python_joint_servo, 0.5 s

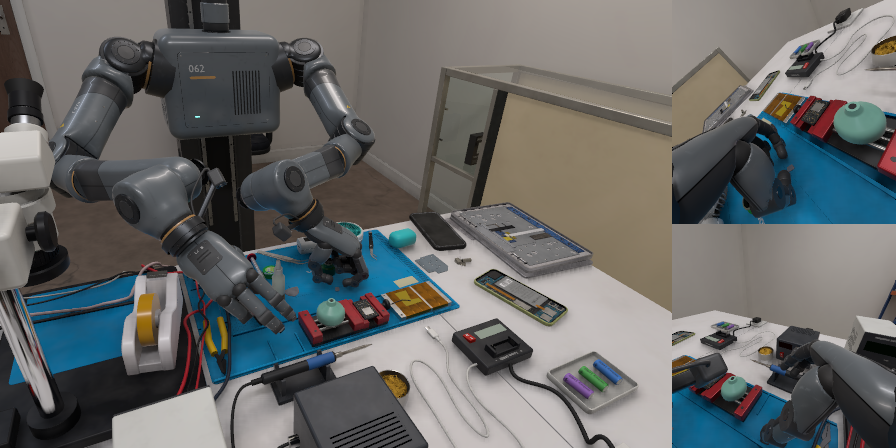R joints 45 37 -33 85 58 -52 39, 725 -91 88, 2 56 -83, 99 11 9, 78, tips 16 -1 123, 28 94 125, 6 94 125, -13 40 67. L joints 59 18 -59 74 28 -113 123, 634 71 11, 1 0 -100, -36 -93 0, 6, tips 17 -30 107, 25 -62 108, 6 -44 74, -13 -40 66. Torso joints 526. Camera 1196 -231 492, -78 40 -48, 43 90 6
right.servo_j([0.785, 0.642, -0.570, 1.475, 1.020, -0.900, 0.676])
right.gripper.move(0.078)
right.move_thumb(0.016, -0.001, 0.123)
right.move_index(0.028, 0.094, 0.125)
right.move_middle(0.006, 0.094, 0.125)
right.move_ring(-0.013, 0.040, 0.067)
left.servo_j([1.031, 0.308, -1.034, 1.293, 0.494, -1.977, 2.139])
left.gripper.move(0.006)
left.move_thumb(0.017, -0.030, 0.107)
left.move_index(0.025, -0.062, 0.108)
left.move_middle(0.006, -0.044, 0.074)
left.move_ring(-0.013, -0.040, 0.066)
torso.move(0.526)

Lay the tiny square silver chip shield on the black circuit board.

right.servo_j([0.786, 0.641, -0.570, 1.473, 1.021, -0.900, 0.675])
right.move_thumb(0.017, 0.000, 0.123)
right.move_ring(-0.013, 0.040, 0.066)
left.servo_j([1.022, 0.293, -1.044, 1.261, 0.487, -1.954, 2.148])
left.gripper.move(0.004)
left.move_thumb(0.017, -0.032, 0.108)
left.move_index(0.025, -0.059, 0.109)
left.move_middle(0.006, -0.044, 0.076)
left.move_ring(-0.013, -0.040, 0.067)
